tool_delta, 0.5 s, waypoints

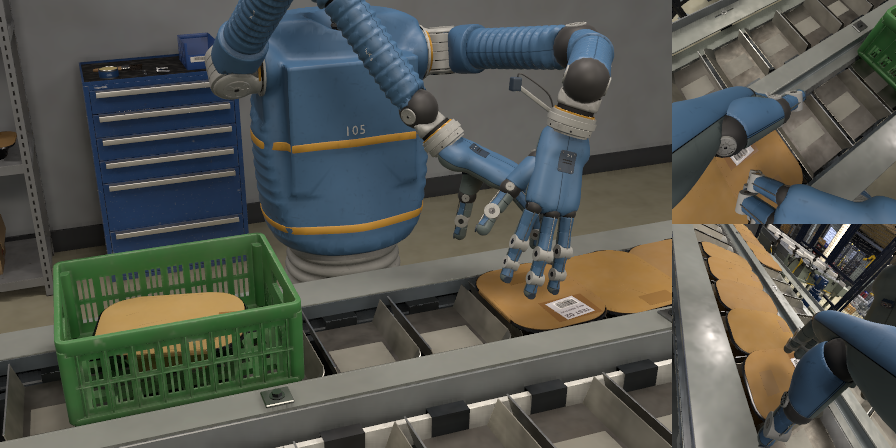R 329 713 1614, 11 99 -6, 89 -13 -44, 150, tips 26 -13 198, 37 162 200, 7 163 200, -22 164 194. L 320 647 1507, -36 78 51, 1 -55 84, 60, tips 113 -139 138, 56 -213 171, 10 -238 169, -38 -225 162. Camera 876, -1 39 92, 100 3 0

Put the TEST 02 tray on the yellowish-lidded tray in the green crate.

R559571551499500502501t500501500i500500500m500499500r500500500 L405492511498495504501t500500500i501495494m500500500
